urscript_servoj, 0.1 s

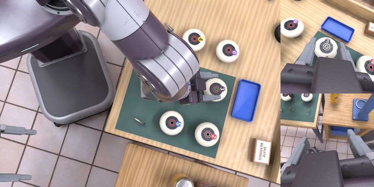R joints -2 23 36 125 -58 -50 -12, 370 -32 240, 34 66 -67, 92 -37 10, 94. L joints 26 61 37 91 46 -63 7, 362 494 87, 20 81 -54, 97 -25 -2, 54. Torso joints 861. Camera 418 233 968, -13 5 -99, 34 94 1
servoj([-0.0329, 0.3960, 0.6255, 2.1843, -1.0156, -0.8764, -0.2119]) # right
rq_move(0) # right
servoj([0.4476, 1.0635, 0.6500, 1.5876, 0.8089, -1.1052, 0.1158]) # left
rq_move(109) # left
set_torso([0.861])

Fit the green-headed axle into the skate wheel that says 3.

servoj([0.4290, 0.9232, 0.6843, 1.7221, 0.8166, -1.1219, 0.1405]) # left
rq_move(66) # left
